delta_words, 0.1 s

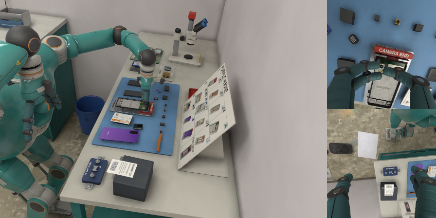R -301 506 579, 0 100 0, 15 0 99, 126, tips 0 -75 146, 12 74 147, -12 74 147. L -21 742 1025, 0 100 3, 5 3 -100, 2, tips 0 11 130, 12 -11 131, -12 -6 129. Base. Camera 782, 5 60 79, 100 -9 0

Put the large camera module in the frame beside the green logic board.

R right 0 L right 1 down 3 near 1 cw 1 close 2t500497498i500504498m500500500
